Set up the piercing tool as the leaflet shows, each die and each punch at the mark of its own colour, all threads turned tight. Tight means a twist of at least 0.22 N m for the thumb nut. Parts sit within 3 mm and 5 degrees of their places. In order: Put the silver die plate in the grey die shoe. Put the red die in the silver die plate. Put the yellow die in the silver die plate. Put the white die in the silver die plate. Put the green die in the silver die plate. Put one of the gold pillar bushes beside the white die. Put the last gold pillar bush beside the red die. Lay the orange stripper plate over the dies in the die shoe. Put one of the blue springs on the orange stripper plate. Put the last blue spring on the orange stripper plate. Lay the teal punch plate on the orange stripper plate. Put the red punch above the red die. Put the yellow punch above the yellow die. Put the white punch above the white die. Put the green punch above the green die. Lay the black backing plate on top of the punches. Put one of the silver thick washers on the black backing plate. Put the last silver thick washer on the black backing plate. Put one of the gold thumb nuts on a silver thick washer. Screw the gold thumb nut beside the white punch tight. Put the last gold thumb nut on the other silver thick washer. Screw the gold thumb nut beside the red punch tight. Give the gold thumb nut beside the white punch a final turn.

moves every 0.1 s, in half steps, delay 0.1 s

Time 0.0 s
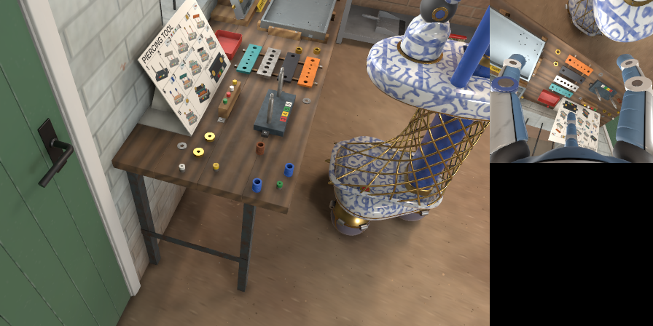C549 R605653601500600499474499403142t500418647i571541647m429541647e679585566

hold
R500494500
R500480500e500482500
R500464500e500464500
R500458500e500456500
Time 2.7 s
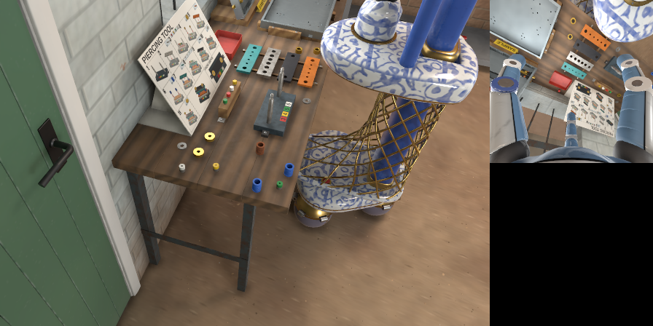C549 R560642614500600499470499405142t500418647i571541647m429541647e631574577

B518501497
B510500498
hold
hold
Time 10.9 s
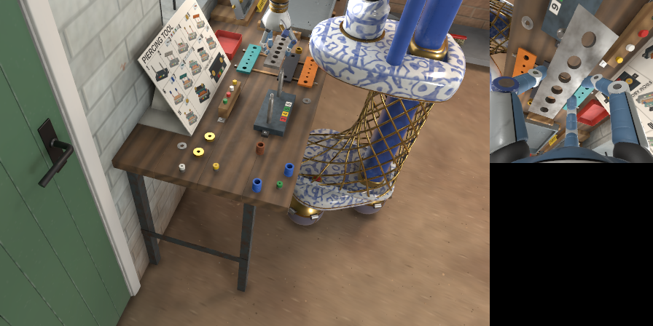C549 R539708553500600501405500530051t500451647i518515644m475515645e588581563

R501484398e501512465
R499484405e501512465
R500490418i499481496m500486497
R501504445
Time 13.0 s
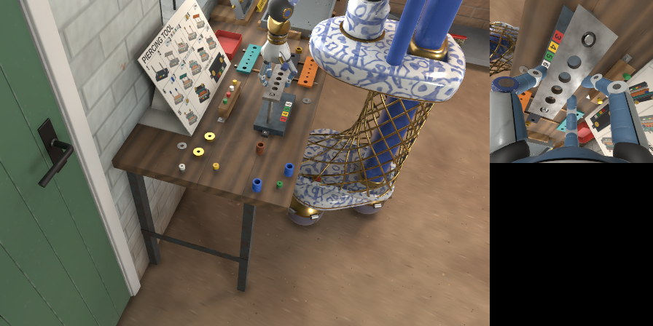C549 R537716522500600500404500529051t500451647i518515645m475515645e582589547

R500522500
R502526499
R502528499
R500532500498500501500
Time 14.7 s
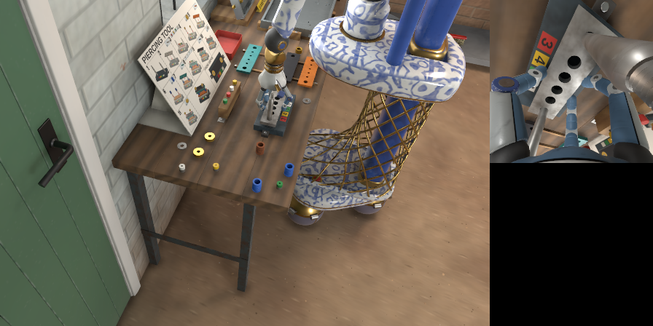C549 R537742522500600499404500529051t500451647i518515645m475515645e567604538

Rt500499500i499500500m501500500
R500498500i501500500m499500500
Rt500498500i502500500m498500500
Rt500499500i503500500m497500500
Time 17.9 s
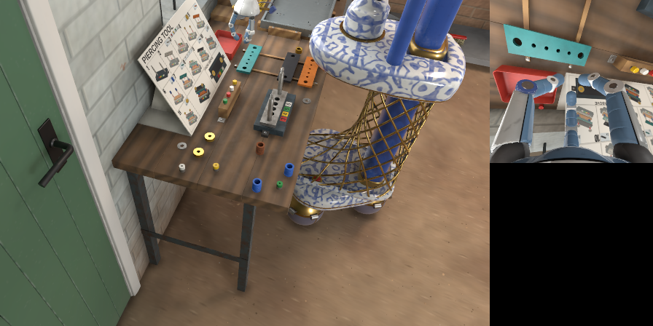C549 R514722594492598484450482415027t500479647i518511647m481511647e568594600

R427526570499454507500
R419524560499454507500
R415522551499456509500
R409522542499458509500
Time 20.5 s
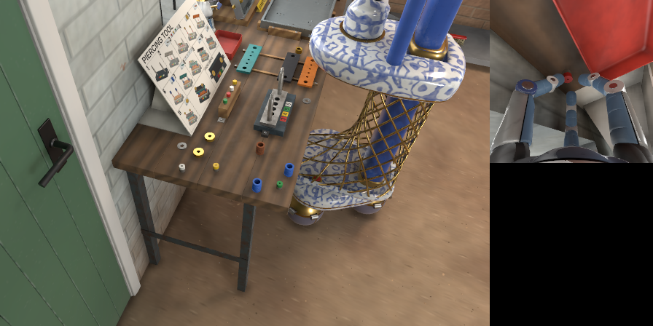C549 R473742617497597476522477405027t500479647i518511647m481511647e546642619

R504508498
R506506498
R508502499
R510500498
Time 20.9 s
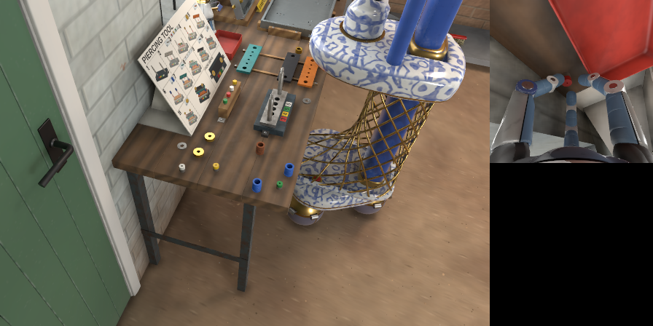C549 R474743617497597476522477405027t500479647i518511646m481511647e546642619

R509502496
R509502496
R509502496i502500501
Ri504501501
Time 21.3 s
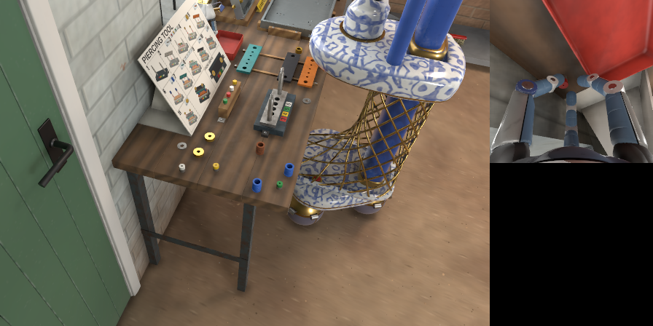C549 R476743617497597476522477405026t500479647i516510646m481511647e547640620

hold
R500500500i505501502
Ri506501502
Ri506501502
hold
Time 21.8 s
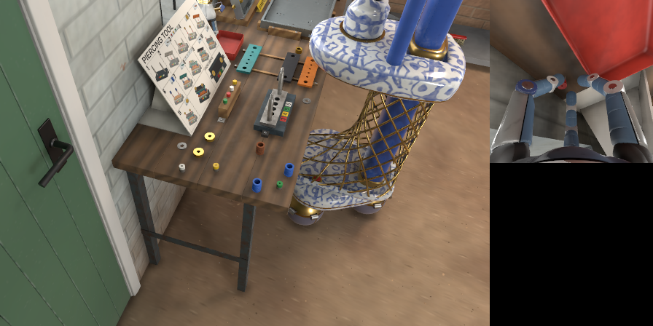C549 R477743616497597476522477405026t500479647i517510646m481511647e547640620

hold
R498502501i505501501
R494502502
R493502503
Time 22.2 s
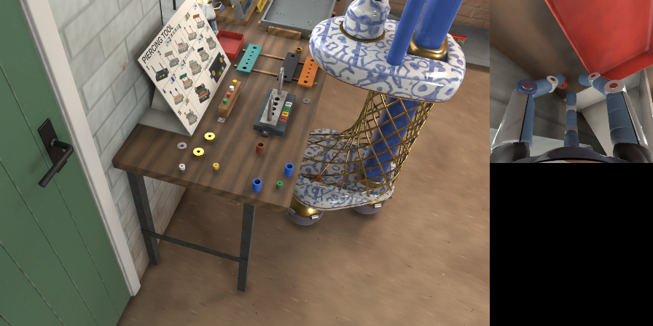C549 R476743617497597476522477405028t500479647i519511647m481511647e547640620

R493502503
R493502503
R490502502i498499500
R490502502i497499500
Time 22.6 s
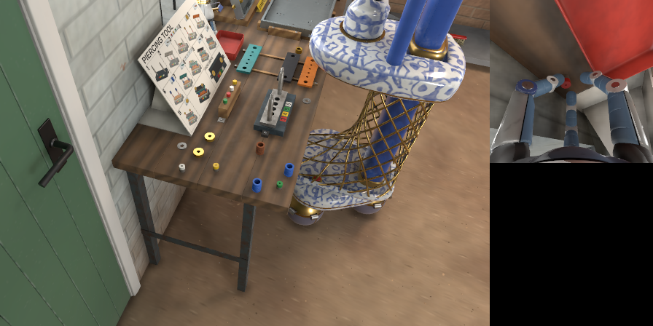C549 R474744617497597476522477405030t500479647i522512647m481511647e546642620

R494506502
R496508502
R498508501
R498508501
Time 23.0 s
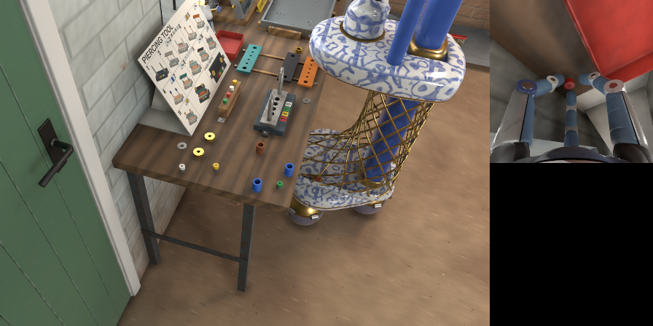C549 R473745618497597476522477405028t500479647i520511647m481511647e545645619

R498508501
R500506500
hold
hold
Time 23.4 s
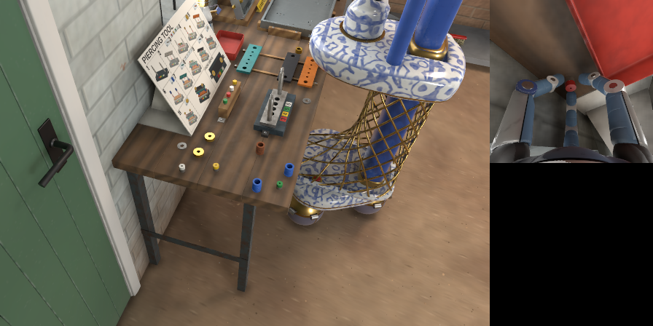C549 R473747618497597476522477405028t500479647i520510647m481511647e545647619

R500500500
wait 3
R500500500t500506500i494497500m505497500
R500502500
Rt500506499i494497499m505497499
Rt500506499i494497499m506497499
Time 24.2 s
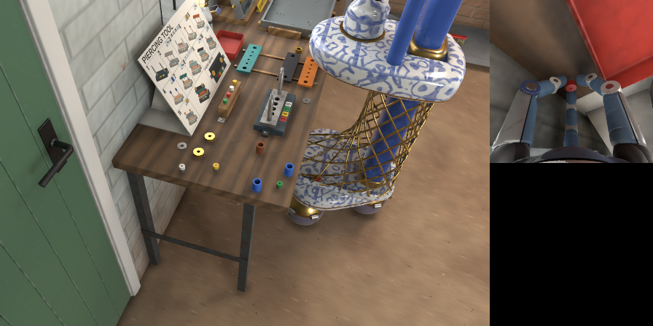C549 R473747618497597476522477405018t500484647i515508647m484509647e545647619

Rt500505500i494497500m505497500
Rt500501500i497499499m503498499
Rt500504497i492495495m508495495
R500498500t500509494i487492491m513492491
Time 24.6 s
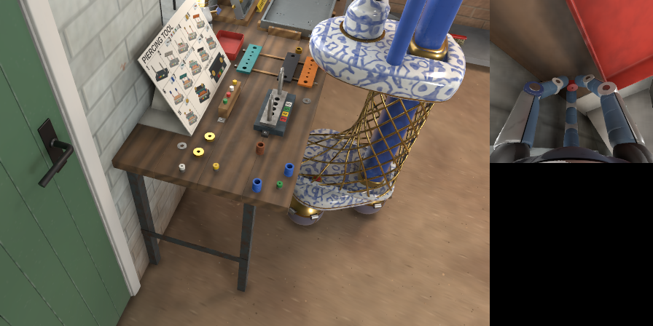C549 R473747618497597476522477405014t500485647i513507648m486508648e545647619

R500484500t500511494i486492491m514492491
R502466499i486494492
R502454499500502500500m513493493
R504446498
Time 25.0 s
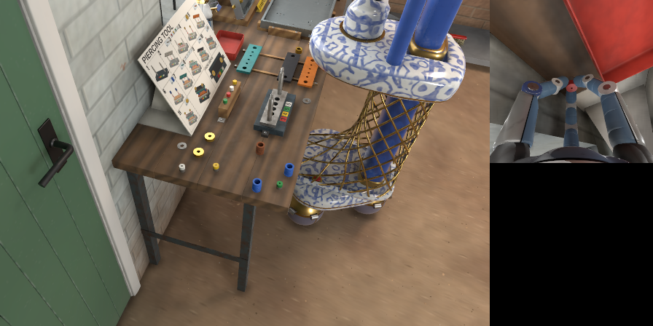C549 R473742618497597476522477405012t500486646i512506646m487507646e546644619

R517436493502506499500
R535430485502510499500
R561446474502508499500
R580470464502506499500e544406492
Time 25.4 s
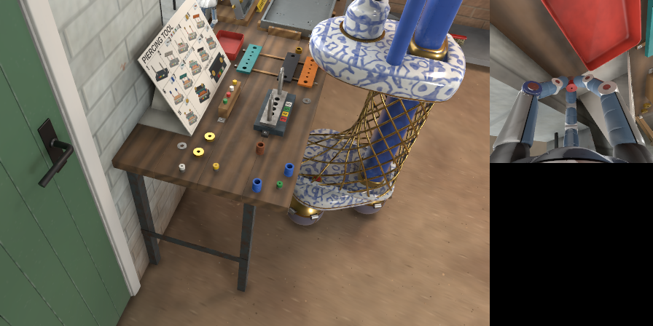C549 R478729615495597478517479404012t500486646i512506646m487507646e550629619

R591484460501506497500e545416488
R592492455499506498500e544428486
R589494448499506498500e540438481
R583494439501504497500
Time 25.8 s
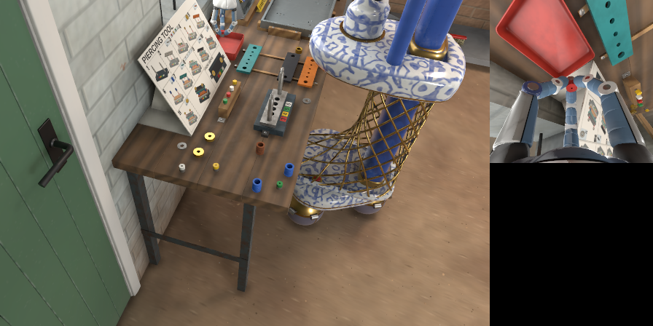C549 R498726606494598479511480403012t500486646i512506646m487507646e560610617

R575494430501504497500
R568494424499506498500
R561494418499508498500
R552494411501508497500
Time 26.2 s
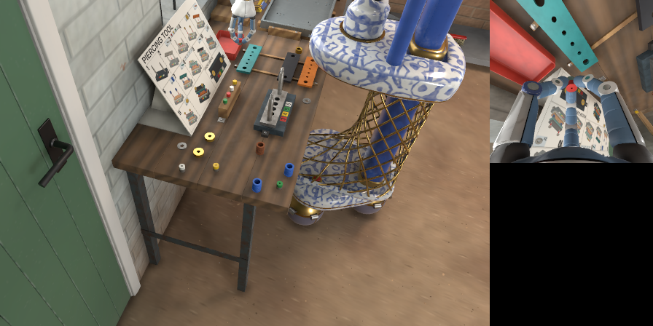C549 R514724591493598480507480402012t500486646i512506646m487507646e567599610

R541494407501508497500
R535494403499508498500
R531494403499506498500
R528494401501508497500
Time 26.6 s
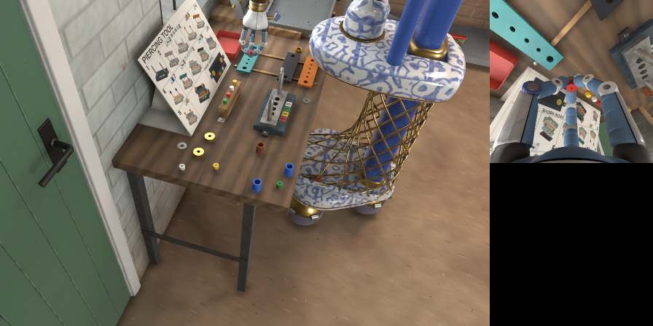C549 R523723570493598481500481402012t500486646i512506646m487507646e569592597

R525494400502508499500
R525494400500508500500
R525492400499508498500
R525492400499508498500
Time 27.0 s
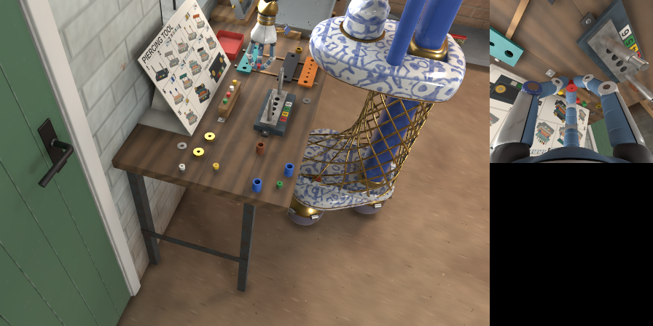C549 R529721548493598483494483402012t500486646i512506646m487507646e569589580

R525492400502508499500
R525494400502508499500
R525502400500508500500
R526514407500508500500
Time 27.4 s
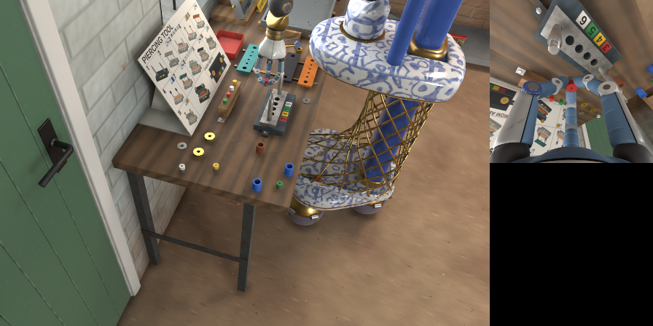C549 R534720526492599485487484402012t500486646i512506646m487507646e573589564

R520536429499510498500
R512554452499510498500
R505552476500506500500
R503536492500504500500
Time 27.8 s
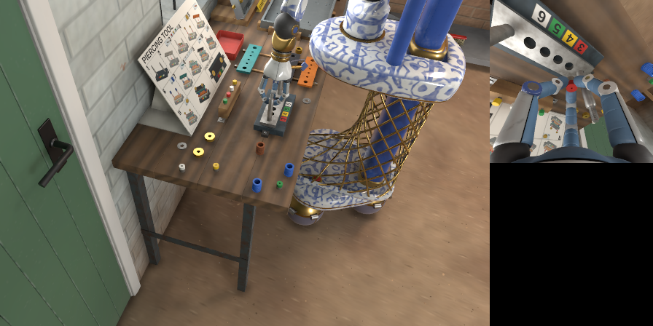C549 R538729512492599486480485403012t500486646i512506646m487507646e571594549

R502518499500502500500
hold
hold
Ri486496493m512492493
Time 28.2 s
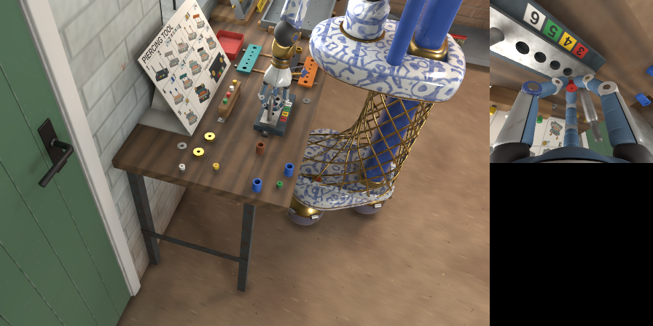C549 R538733512492599487479485403012t500486646i512506646m487507646e569598545

hold
hold
hold
R501502502i488493493m514494493
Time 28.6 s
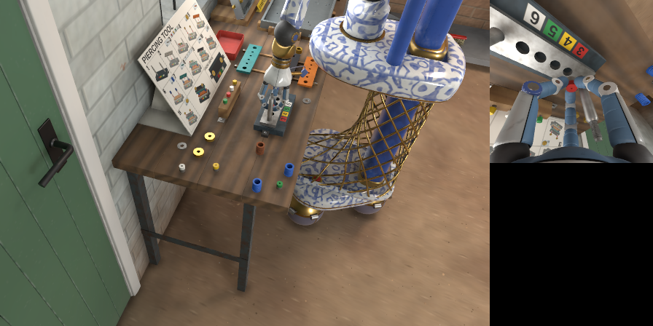C549 R538733512492599487479485403012t500486646i511507646m486506646e569598545

R501506502
R502508504
R502510504
R503510503
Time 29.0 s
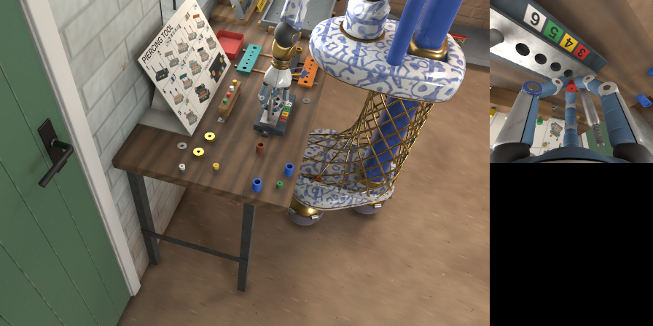C549 R538734512492599487479485403012t500486646i511507646m486506646e569598545

R503510503
R502510504i488492493m514495493
R502510504
R501510502
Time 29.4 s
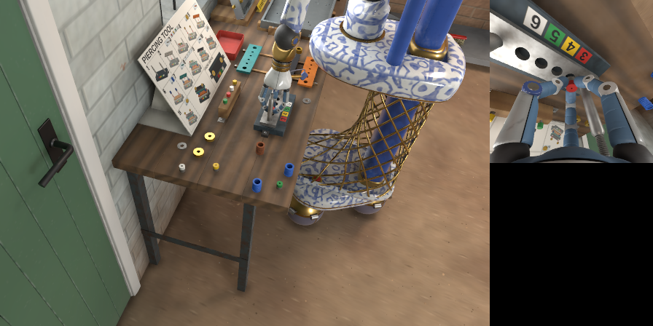C549 R539737513492599487479485403012t500486646i512506646m487507646e567600544

R500510500
Ri486495493m512492493
Rt500506497i490498496m508494496
hold
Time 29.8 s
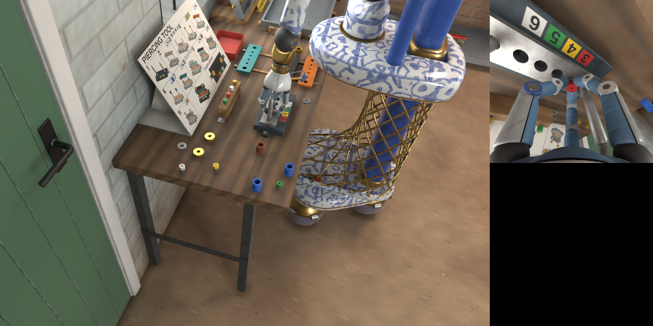C549 R539738513492599487479485403012t500487646i512505646m488508646e566601544

Ri490498495
Rm509494495
hold
hold
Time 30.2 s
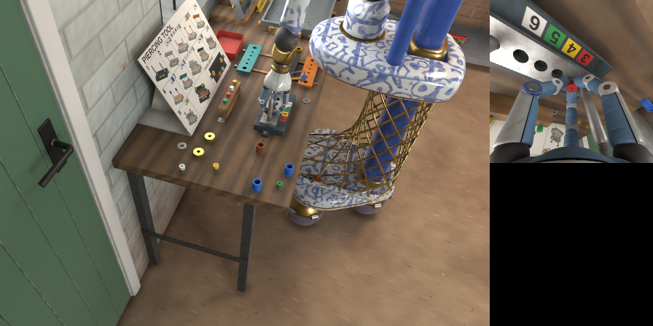C549 R539738513492599487479485403012t500487646i512506646m487508647e566601544

R500502500t500504498i493498497m507496497
Rt500501499i498499499m502499499
Rt500499500i501500500m499500500
Rt500499500i501501500m499501500
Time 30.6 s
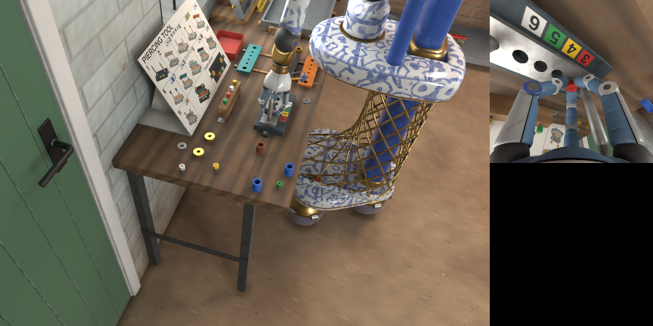C549 R539739513492599487479485403014t500486646i513506646m486508647e566601544

Rt500498500i501501500m499501500
R500498500t500498500i502502500m498501500
R500484500t500497500i503502500m497502500
R501468502m498501500
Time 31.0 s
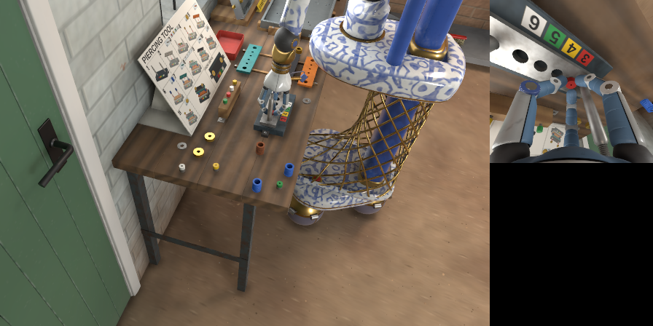C549 R539738513492599487479485403018t500483646i515507647m484510647e566601544

R503450501t500495500i505503500m496502499
R501436502t500495500i504503500e541458520
R501422502e550452527
R502412499m499500500
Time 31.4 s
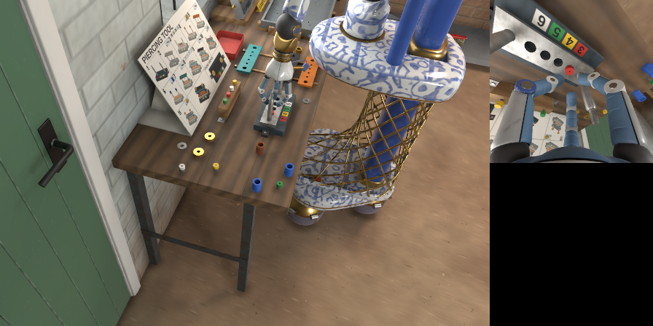C549 R539726513491599487479485403028t500478646i519510647m481511646e573594547

R500418500
R500430500
R500448500
R498466501
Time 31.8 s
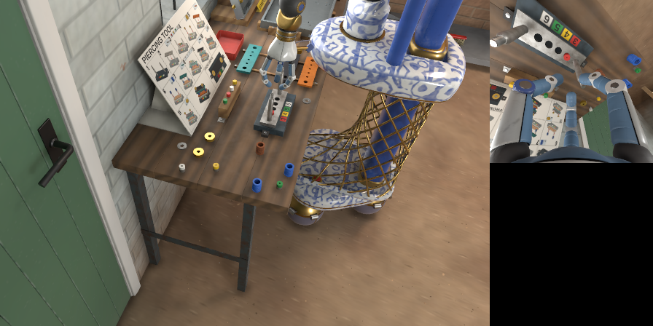C549 R539709513491599486479485403030t500477646i520511647m480511646e583585555

R498484501
hold
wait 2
B499502500
B498506500
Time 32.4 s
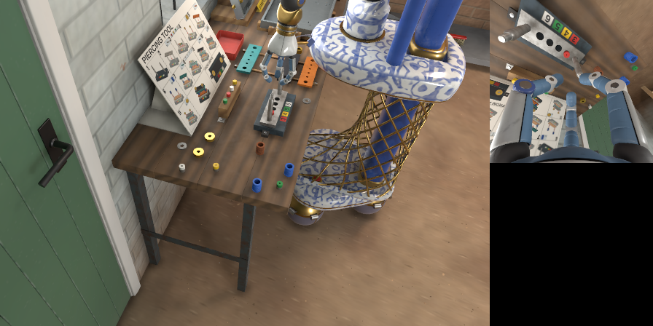C549 R539706513492599486479485403030t500477646i520511647m480511646e586583557

B497510500
B495513500
B494517500
B493521500
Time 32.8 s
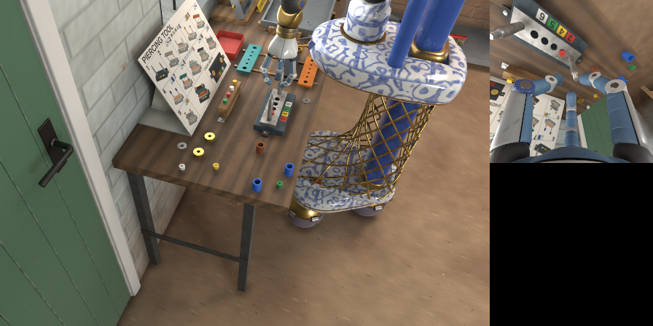C549 R539706509492599486479485403030t500477646i520511647m480511646e586583552

B491525500
B490527500
B490530500
B489532500
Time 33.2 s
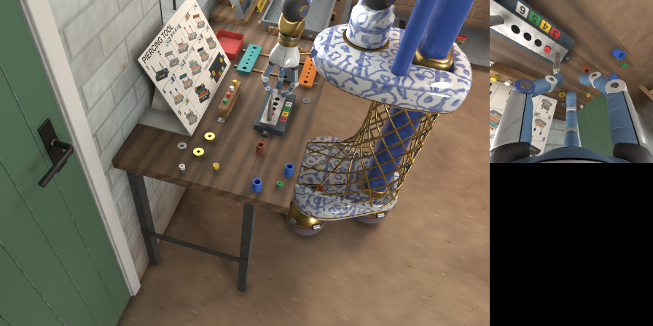C549 R539706497492599486479485403030t500477646i520511647m480511646e586583541

B488535500
B487537500
B487538500
B486539499
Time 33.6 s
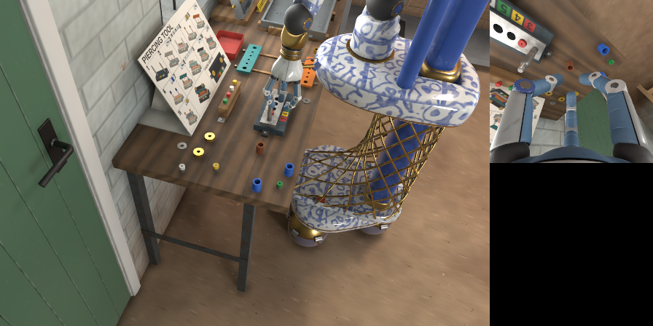C549 R540706481492599486479485403030t500477646i520511647m480511646e587583525

B486539499
B486540500
B487540500
B487539500
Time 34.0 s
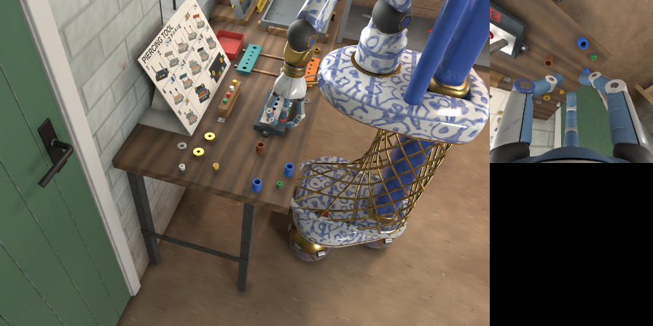C549 R540706463492599486479485403030t500477646i520511647m480511646e587583507

B487538500
B487536500
B488534500
B489532500
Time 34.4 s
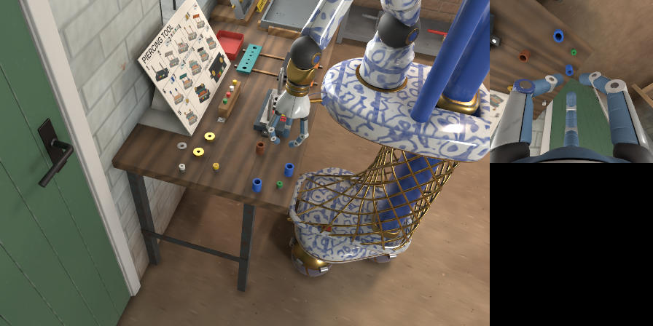C549 R541706445492599486479485403030t500477646i520511647m480511646e588583489

B489530500
B490527500
B492524500
B493521500
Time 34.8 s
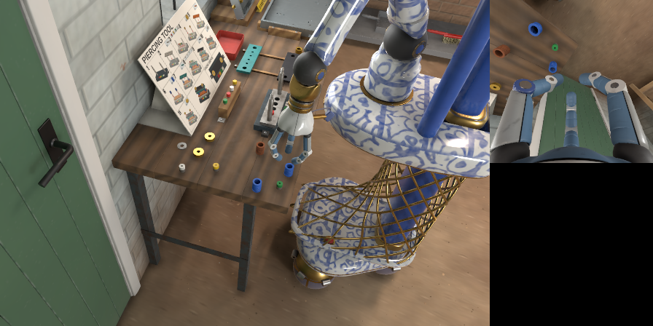C549 R541706430492599487479485403030t500477646i520511647m480511646e588583474

B494517500
B495514500
R501498502 B497510500
B498506500
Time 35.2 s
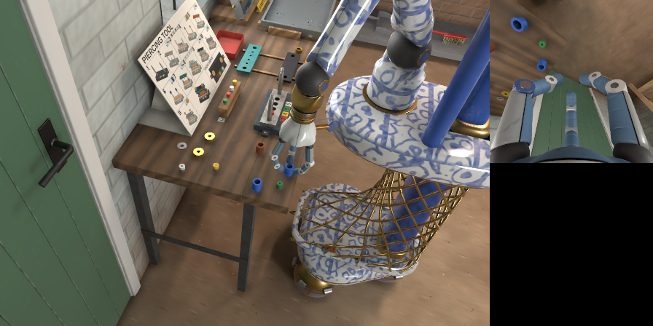C549 R542706422492599486479485403030t500477646i520511647m480511646e589583466

hold
hold
hold
hold
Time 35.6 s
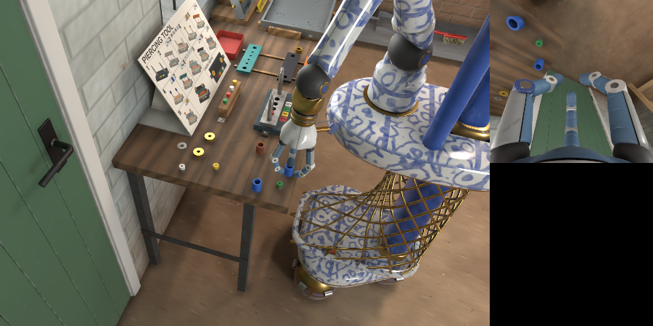C549 R542706421492599486479485403030t500477646i520511647m480511646e589583464

hold
R495484504
R487476510502502499500
R469498524504502498500
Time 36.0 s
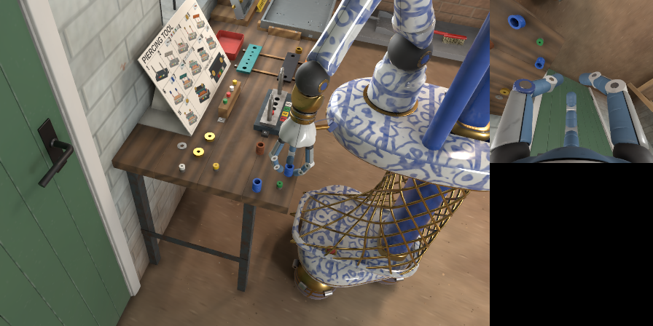C549 R541704421492599487479485403030t500477646i520511647m480511646e589583465

R446528538505502496500
R431546548505504496500
R426552551506504498500
R427552552506504498500
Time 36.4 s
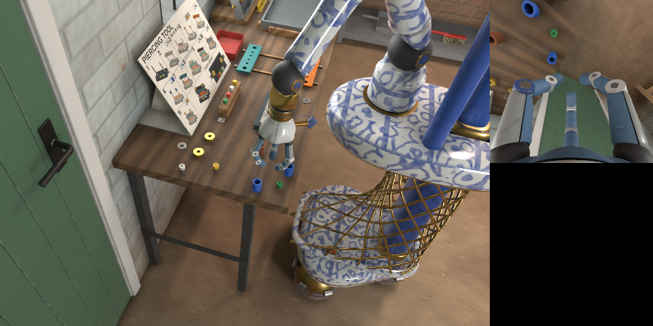C549 R529710430494599490476489404030t500477646i520511647m480511646e581587466

R427554552506504498500
R427554552506504498500
R427552552506504498500
R427552552506504498500
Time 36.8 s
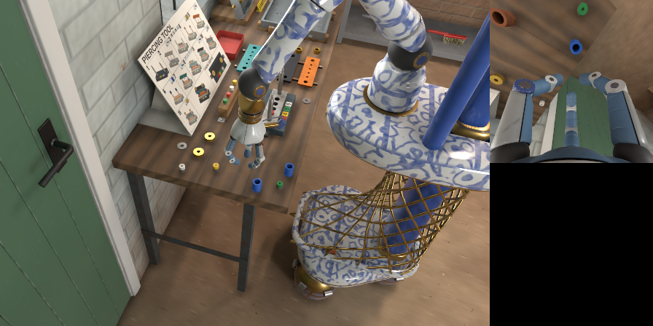C549 R513722442497600495473494404030t500477646i520511647m480511646e566597466

R428552552506502498500
R435550547506502498500
R445546540504504500500
R465540525503502501500
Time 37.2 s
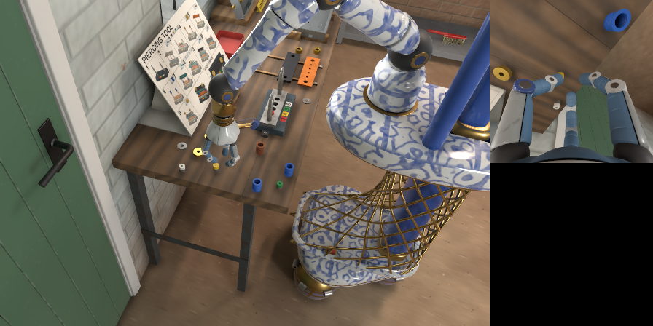C549 R496735454500600499471499404030t500477646i520511647m480511646e551614470

R483532511
R495518504
hold
hold
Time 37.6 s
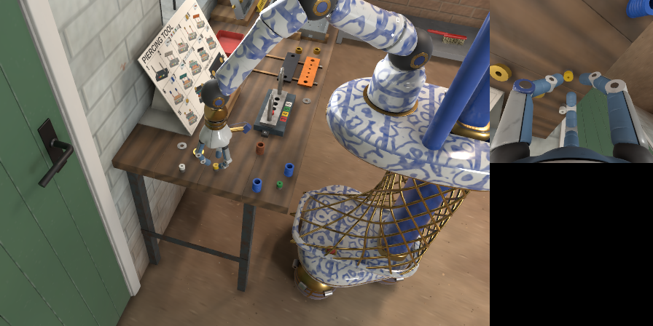C549 R494740456500600500471500404030t500477646i520511647m480511646e549618470

hold
hold
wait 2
R500514506
R498526512t500502500i497499500m502499500
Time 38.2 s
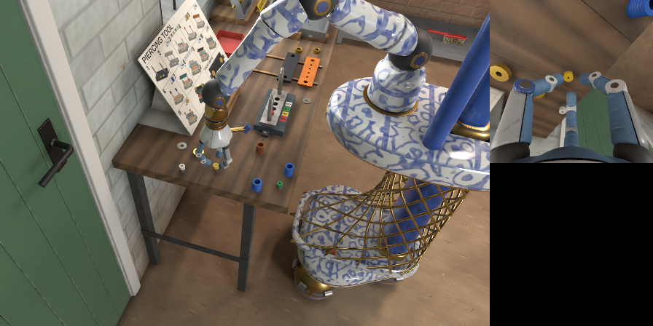C549 R494740456500600500471500404030t500477646i520511647m480511646e549617470

R499528509t500504500i495498500m504498500
R501524502
R500516500t500504500i496497500m504498500
Rt500504500i496497500m504498500
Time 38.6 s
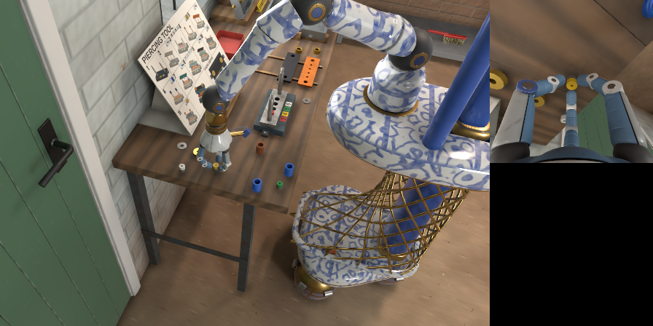C549 R494746457500600500471500404022t500481646i516509647m483510646e547621471

Rt500504500i496497500m504498500
Rt500504501i495497500m504498501
Rt500504500i499500499m499500500
R503496501t500502499i495498498m504498498
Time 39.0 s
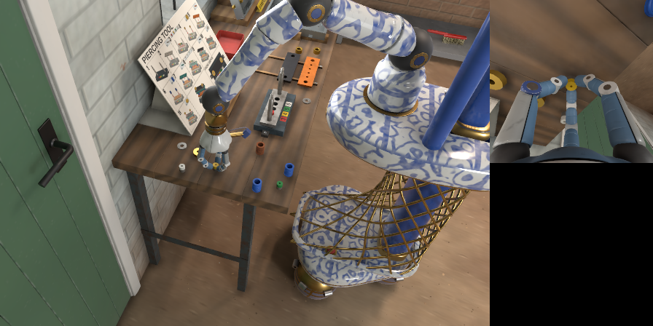C549 R494746457500600500471500404015t500485647i513507648m486508647e546622471

R503482501500502500500t500505496i490495494m509494494
R504464505t500509494i486491491m515491491
R518450523500502500500m514492492e525454507
R534444544500504500500i487492493m513494493
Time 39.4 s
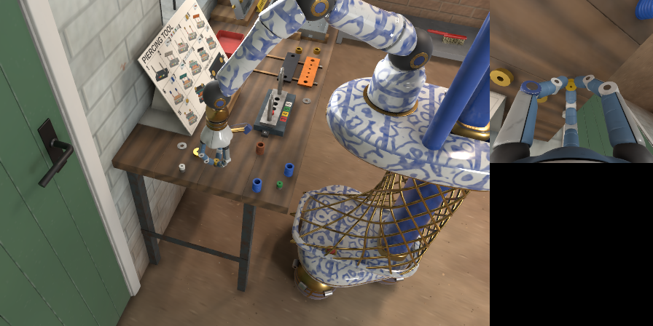C549 R495741458500600500470500405012t500485646i511507646m487507646e548619471

R545442561502504499500t500509496
R552442572502504499500
R554442573499504498500
R557442574499506498500
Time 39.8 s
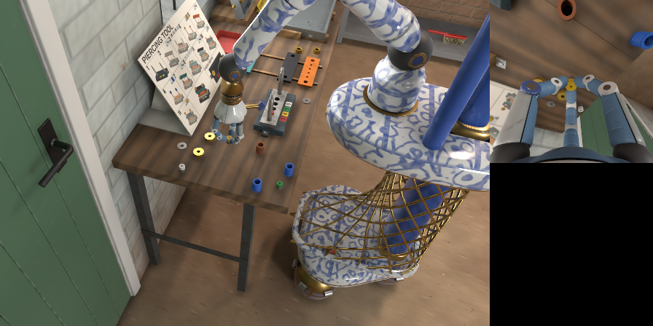C549 R506728472499600500467500406012t500485646i512507646m487507646e557604477

R555442575
R554442573501504497500
R555444575501506497500
R558446576502506499500
